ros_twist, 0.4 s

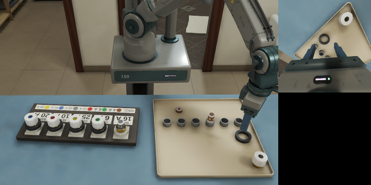R 538 334 87, 0 -1 -100, 79 -61 1, 64. Base. Camera 1145 -11 710, -77 0 -64, 1 100 -1

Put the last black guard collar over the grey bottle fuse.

twist: {linear: {x: 0.001, y: 0.001, z: -0.015}, angular: {x: 0.00, y: 0.00, z: 0.00}}
gripper: {position: 0.064}
cmd_vel: {linear: {x: 0.000, y: 0.000}, angular: {z: 0.000}}
